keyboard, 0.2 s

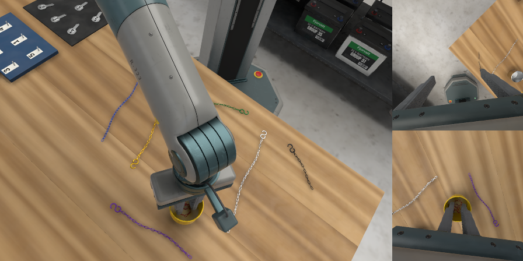R 48 607 174, 0 100 0, -94 0 -34, 20. L 455 388 298, 0 100 0, -96 0 -27, 128. Camera 638, 10 86 50, 99 -11 0

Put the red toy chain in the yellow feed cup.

-
